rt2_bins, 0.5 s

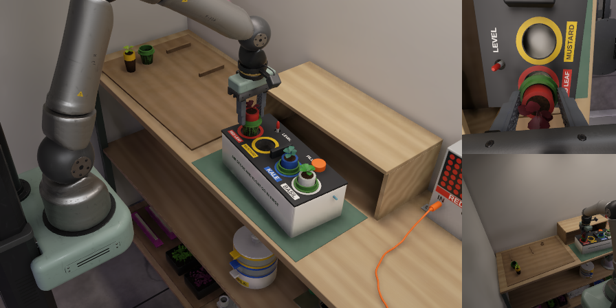R 491 -61 154, 0 0 -100, -100 0 0, 48. Base. Camera -201 -912 921, 46 62 -63, 80 -59 0

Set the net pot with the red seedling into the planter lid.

0 128 128 105 128 128 128 150 128 128 128
